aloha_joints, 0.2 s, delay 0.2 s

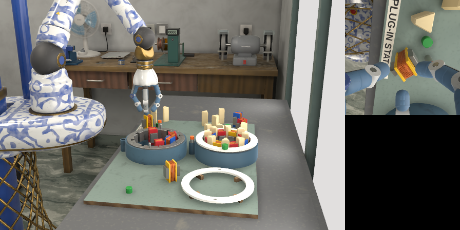R joints -67 30 -65 134 44 41 -1, 374 56 90, 0 0 -100, 86 -51 0, 36, tips 0 -26 146, 23 13 147, -22 13 147. Torso joints 524. Base. Camera 421 -1359 528, 3 95 -31, 100 -4 -1
[-1.170, 0.525, -1.142, 2.345, 0.770, 0.715, -0.012, 0.26, 0.000, -0.026, 0.146, 0.023, 0.013, 0.147, -0.022, 0.013, 0.147, 0.524, 0.000, 0.000, 0.000]

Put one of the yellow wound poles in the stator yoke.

[-1.096, 0.554, -1.067, 2.350, 0.828, 0.677, -0.069, 0.26, 0.000, -0.026, 0.146, 0.023, 0.013, 0.147, -0.022, 0.013, 0.147, 0.524, 0.000, 0.000, 0.000]
